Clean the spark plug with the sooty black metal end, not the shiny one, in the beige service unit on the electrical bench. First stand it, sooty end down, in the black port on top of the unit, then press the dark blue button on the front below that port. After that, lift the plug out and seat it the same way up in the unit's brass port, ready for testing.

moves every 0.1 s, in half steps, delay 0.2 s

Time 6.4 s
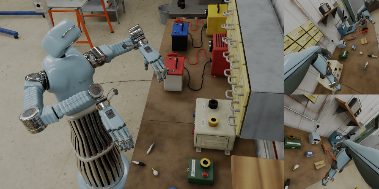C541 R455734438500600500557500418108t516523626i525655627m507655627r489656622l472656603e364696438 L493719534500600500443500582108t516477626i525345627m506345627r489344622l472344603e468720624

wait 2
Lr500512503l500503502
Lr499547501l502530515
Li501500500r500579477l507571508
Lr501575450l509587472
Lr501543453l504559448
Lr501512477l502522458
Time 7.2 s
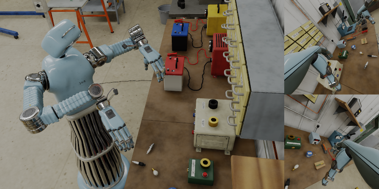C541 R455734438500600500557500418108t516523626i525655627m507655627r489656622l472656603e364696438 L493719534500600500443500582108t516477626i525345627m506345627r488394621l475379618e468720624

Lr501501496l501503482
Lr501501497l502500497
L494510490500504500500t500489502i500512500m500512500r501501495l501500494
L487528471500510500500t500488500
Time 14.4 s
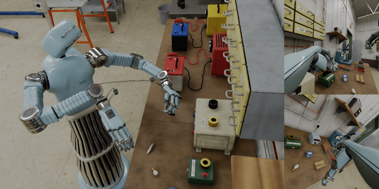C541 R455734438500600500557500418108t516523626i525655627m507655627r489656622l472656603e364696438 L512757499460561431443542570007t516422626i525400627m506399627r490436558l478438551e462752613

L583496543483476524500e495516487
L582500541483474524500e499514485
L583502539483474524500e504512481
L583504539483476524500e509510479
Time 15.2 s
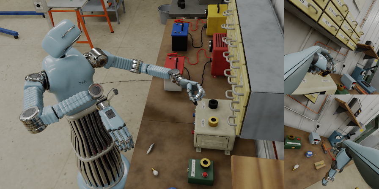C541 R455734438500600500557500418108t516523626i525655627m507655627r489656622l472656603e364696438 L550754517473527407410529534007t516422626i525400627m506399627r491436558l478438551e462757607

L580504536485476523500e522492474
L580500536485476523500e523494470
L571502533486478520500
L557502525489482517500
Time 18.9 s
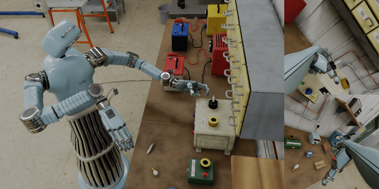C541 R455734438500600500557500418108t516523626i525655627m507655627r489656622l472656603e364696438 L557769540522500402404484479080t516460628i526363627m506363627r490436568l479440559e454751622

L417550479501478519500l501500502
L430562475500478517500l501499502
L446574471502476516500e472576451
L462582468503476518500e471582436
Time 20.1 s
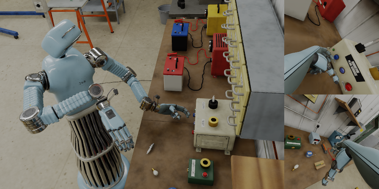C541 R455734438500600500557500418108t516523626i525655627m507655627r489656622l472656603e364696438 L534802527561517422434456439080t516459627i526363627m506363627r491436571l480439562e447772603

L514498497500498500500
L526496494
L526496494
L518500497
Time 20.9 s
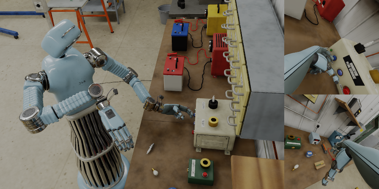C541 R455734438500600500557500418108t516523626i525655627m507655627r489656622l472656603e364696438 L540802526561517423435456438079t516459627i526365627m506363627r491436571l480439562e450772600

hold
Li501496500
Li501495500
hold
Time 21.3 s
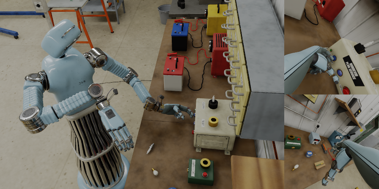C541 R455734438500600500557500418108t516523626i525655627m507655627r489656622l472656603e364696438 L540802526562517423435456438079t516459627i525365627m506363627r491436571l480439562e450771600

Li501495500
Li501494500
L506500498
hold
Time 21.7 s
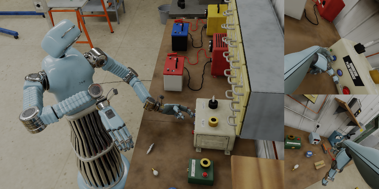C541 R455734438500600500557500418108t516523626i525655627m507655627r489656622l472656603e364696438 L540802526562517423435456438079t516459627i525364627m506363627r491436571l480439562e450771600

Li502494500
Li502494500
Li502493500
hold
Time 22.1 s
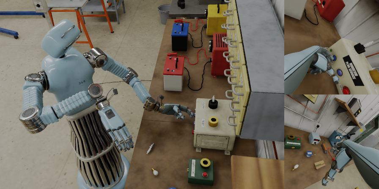C541 R455734438500600500557500418108t516523626i525655627m507655627r489656622l472656603e364696438 L540802526562517423435456438079t516459627i525364627m506363627r491436571l480439562e450772600

hold
Li501493499
hold
L506500500500502500500
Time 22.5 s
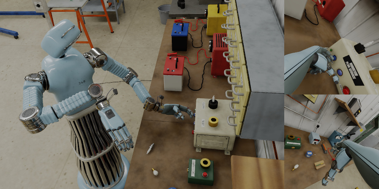C541 R455734438500600500557500418108t516523626i525655627m507655627r489656622l472656603e364696438 L540802526562517423435456438079t516459627i526364628m506363627r491436571l480439562e450772600

Li501493499
Li501493499
hold
hold
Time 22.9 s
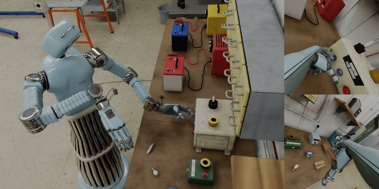C541 R455734438500600500557500418108t516523626i525655627m507655627r489656622l472656603e364696438 L540802526561517423435456438080t516459627i526363627m506363627r491436571l480439562e451771600

Li501493499
hold
Li501492499
hold
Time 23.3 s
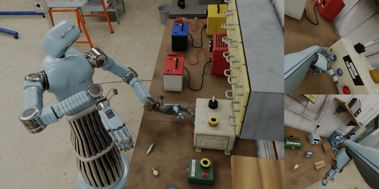C541 R455734438500600500557500418108t516523626i525655627m507655627r489656622l472656603e364696438 L540802526561517423435456438080t516459627i526363627m506363627r491436571l480439562e451771600

hold
hold
hold
hold
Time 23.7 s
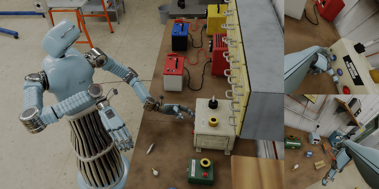C541 R455734438500600500557500418108t516523626i525655627m507655627r489656622l472656603e364696438 L539802526561517423435456438080t516459627i526363627m506363627r491436571l480439562e451771600

hold
hold
hold
hold
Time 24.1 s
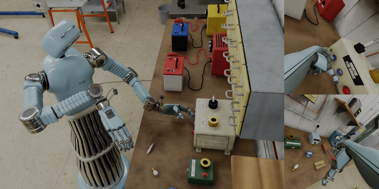C541 R455734438500600500557500418108t516523626i525655627m507655627r489656622l472656603e364696438 L539802526561517423435456438080t516459627i526363627m506363627r491436571l480439562e451771600

hold
hold
hold
hold
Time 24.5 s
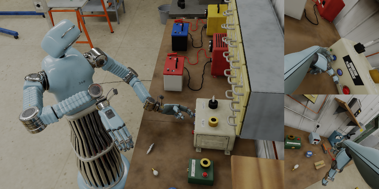C541 R455734438500600500557500418108t516523626i525655627m507655627r489656622l472656603e364696438 L539802526561517423435456438080t516459627i526363627m506363627r491436571l480439562e450771600

hold
hold
hold
hold
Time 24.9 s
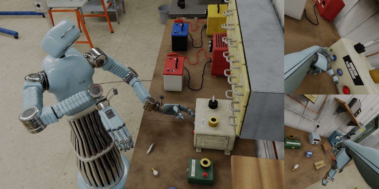C541 R455734438500600500557500418108t516523626i525655627m507655627r489656622l472656603e364696438 L539802526561517423435456438080t516459627i526363627m506363627r491436571l480439562e450771600

hold
hold
hold
hold
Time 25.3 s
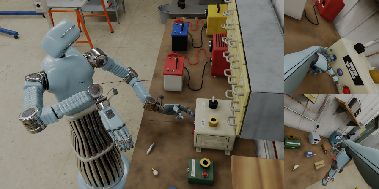C541 R455734438500600500557500418108t516523626i525655627m507655627r489656622l472656603e364696438 L539802526561517423435456438080t516459627i526363627m506363627r491436571l480439562e450771600

hold
Li501491499
hold
hold
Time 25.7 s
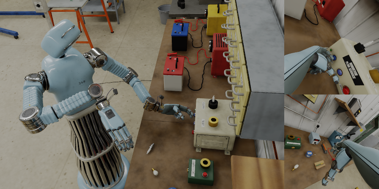C541 R455734438500600500557500418108t516523626i525655627m507655627r489656622l472656603e364696438 L539802526561517423435456438080t516459627i526363627m506363627r491436571l480439562e450771600

hold
hold
hold
hold
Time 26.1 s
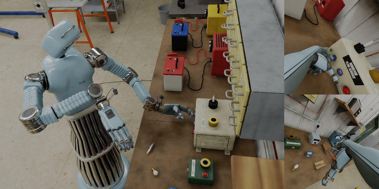C541 R455734438500600500557500418108t516523626i525655627m507655627r489656622l472656603e364696438 L539802526561517423435456438080t516459627i525363627m506363627r491436571l480439562e450771600

hold
hold
Rt518512503i501509496m500504500r500501500
Rt548539495i501520490m500521497r499511497l499502498 Li502492500
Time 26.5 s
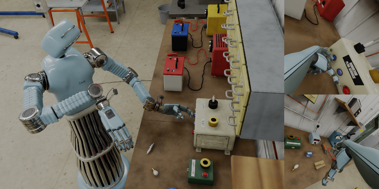C541 R455734438500600500557500418108t516523626i525655627m507655627r489656622l472656603e364696438 L539802526561517423435456438080t516459627i525363627m506363627r491436571l480439562e450771600

Rt562569473i503534478m499543486r497528489l494507493
Rt540587447i503539465m498550473r494536480l489513485
Rt496580440i503527471m498538470r494531477l486517479
Rt479550460i501513482m499518479r495522477l489514479 Li501492499
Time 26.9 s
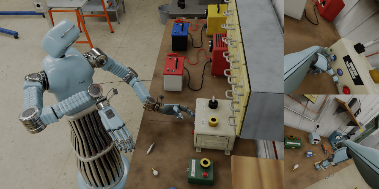C541 R455734438500600500557500418103t564558622i526677617m506679624r488669619l471657602e364696438 L539802526561517423435456438080t516459627i526363628m506363627r491436571l480439562e450771600

Rt479522482m500505492r498509489l494506491
Rt490505499i501497505m500494508r499502497l498500499 Li501491498
Rt493496510i502489516m500435543r501475525l499495506
Rt489489518i503475530m501369524r506404538l508446531
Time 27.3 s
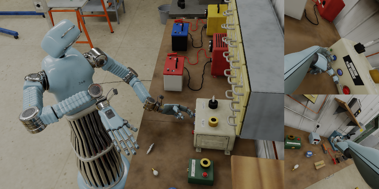C541 R455734438500600500557500418056t564637563i529704587m505716594r481703592l457672583e364696438 L539802526561517423435456438080t516459627i526363628m506363627r491436571l480439562e450771600

Rt480484519i502470531m501364468r509364493l519398511
Rt480488512i501477521m499416438r507390442l520398467
Rt485491506i500487510l520443446
Rt493495503i500494504m501496485l507487461
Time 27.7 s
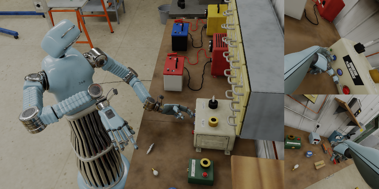C541 R455734438500600500557500418000t550629579i532681616m506587620r487607628l459614615e364696438 L539802526561517423435456438080t516459627i526363627m506363627r491436571l480439562e450771600

Rt497497500m500499491r500499493l500500488 Li501492499
R503500503500498500500t499499501r500500498l501500496 L505500502500502500500t500494500i501502500m500506500
R512500521503492497500r500500498l501500497 L490498506506510498500t500488500i500511500m500512500
R522500541507486491500r500500499 L471494509509520496500t500488500i500512500m500512500
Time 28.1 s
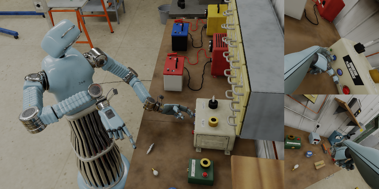C541 R455734438500600500557500418000t535619585i532667627m506562573r490559564l479557560e364696438 L539802526561517423435456438080t516459627i526362627m506363627r491436571l480439562e450771600

R525500553508482488500 L462490508513528495500t500488500i500512500m500512500
R525500553510482488500 L465492509518530495500t500488499i500512500m500512500
R527502554510480488500 L469490510517532494500t500499500i500501500m500501500
R529500553510480488500 L473486508517534494500t500495500i499503500m500502500r500501499l501500499
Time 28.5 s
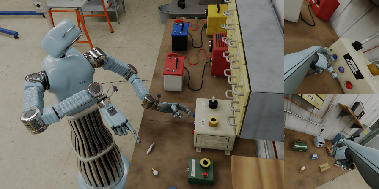C541 R459734446505600504564500423000t534619586i532667627m506562569r490558562l479557557e364698438 L534801527552521417427461444054t516446628i526375627m506376627r491436571l480439562e449768608

R527500554510480488500 L478480509516532492500t500496499i500505500m500504500r500501500l501500500
R527500554510480488500 L484472508516532492500t500496499i500505500m500505500
R527500554510480488500 L493468509516532492500t500498499i500505500m500504500
R527500554510480488500 L501466508515532490500t500494500i500504500m500504500r500500499l500500499
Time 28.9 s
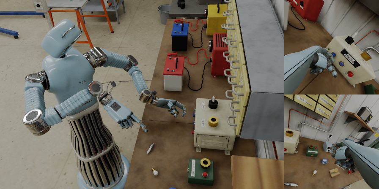C541 R466734458513598513575499434000t534619586i532667627m506562569r490558562l479557557e366701438 L527798529532531410413472459040t516438627i525381627m506382627r491437571l480439562e451757619

R527502554508480488500 L507464506515532488500t500501500i500502500m500501500r500499500l500500501
R527502554508480488500 L508462505513532489500t500501500
R529500553510480488500 L512464504513532489500r500500501l501500501e529420514
R529500553510480488500 L514464503512532487500e529422508
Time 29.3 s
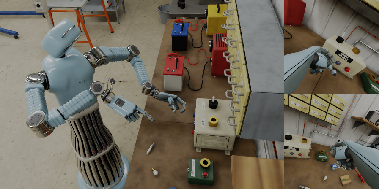C541 R472734470519596522584496446000t534619586i532667627m506562569r490558562l479557557e368706439 L526792530512540409404482479030t516433627i526387627m506387627r491437571l479440562e456742627

R528502551510482488500 L515464505512532487500e519434505
R527502554510480488500e517534511 L514464503512532487500e507456506
R527500554510480487500 L513464501511532485500e497482508
R526500552510482487500 L516466502509530484500
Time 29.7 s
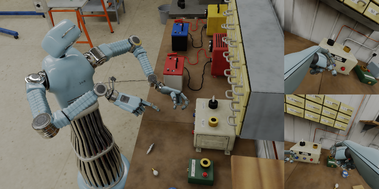C541 R479735483523592532591492459000t534619586i532667627m506562569r490558562l479557557e372711441 L528784531494548413400492503033t516436627i526386627m506386627r491437572l480440563e461726629

R526500552510482487500 L519466504509530484500
R529500553510480487500 L520464501509530484500
R529502553510480487500 L522462500510528481500
R528502551510480488500 L526458501512522476500
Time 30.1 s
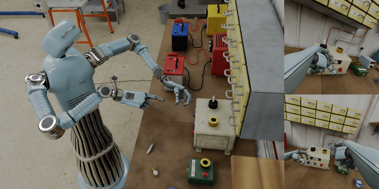C541 R485735495525587542595486472000t534619586i532667627m506562569r490558562l479557557e376717444 L531777532480557420404503526033t516436627i526386627m506386627r491437572l480440563e459725631

R524502546508484488500 L530452501519514476500
R519500538507488491500 L536450499524506478500
R510500522504492494500 L541454495528502478500
L544458492531502480500
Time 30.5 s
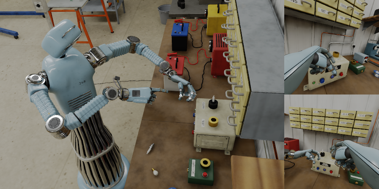C541 R492735507526582552597479485000t534619586i532667627m506562569r490558562l479557557e381721448 L537768533477569431411514543033t516436627i526386627m506386627r491437572l480440563e460727630

L547464488532504483500
R497498499 L551468487532504483500
L555476487533506485500
L556482485531508486500
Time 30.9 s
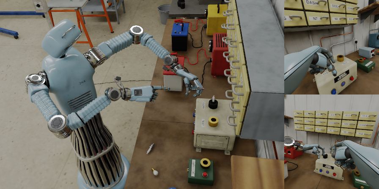C541 R493735510526580554597477488000t534619586i532667627m506562569r490558562l479557557e382722449 L548760532487585449414516549033t516436627i526386627m506386627r491437572l480440563e470706623

L549486488527506487500
L540490493522504491500
L536492493519504493500
L541494489521506492500
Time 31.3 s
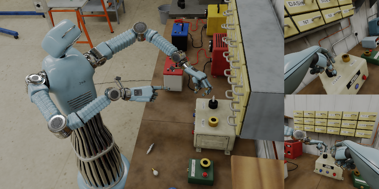C541 R493735510526580554597477487000t534619586i532667627m506562569r490558562l479557557e382722449 L560756530494595470419513557033t516436627i526386627m506386627r491437572l480440563e477695611

L553498486527510492500
R499500498 L558498484529510493500
L555498481524510495500
L538496483516508496500
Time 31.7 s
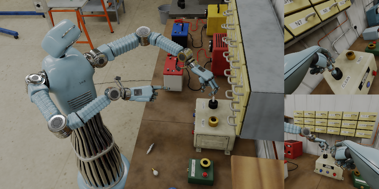C541 R493735510526580554597477488000t534619586i532667627m506562569r490558562l479557557e382722449 L570756530498599488422506563033t516436627i526386627m506386627r491437572l480440563e483703604

hold
L502496499
hold
L500498500
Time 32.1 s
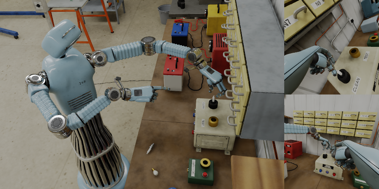C541 R493735509526580554597477487000t534619586i532667627m506562569r490558562l479557557e382722449 L578756527499600500426499567033t516436627i526386627m506386627r491437572l480440563e488711592

hold
hold
L497498497
hold
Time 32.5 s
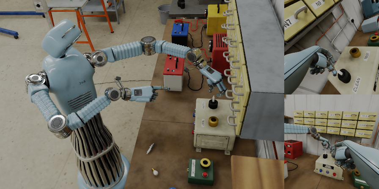C541 R493735510526580554597477488000t534619586i532667627m506562569r490558562l479557557e382722449 L578756527500600500426500567033t516436627i526386627m506386627r491437572l480440563e488711592

hold
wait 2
R498502501 L498498501
R498506501e500506500 Le500508500
R498510501e501510497 L500498500e500510500
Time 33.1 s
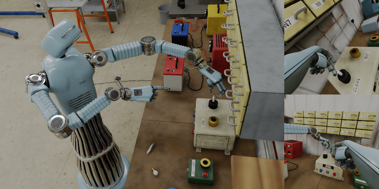C541 R493735510526580554597477488000t534619586i532667627m506562569r490558562l479557557e382722449 L578756527500600500426500567033t516436627i526386627m506386627r491437572l480440563e488711592

R499514498 Le498510501
R499516498e501514497 Le500508500
R498516501e501516497 L497496499e500508500
R498522501e501522497 Le500512500
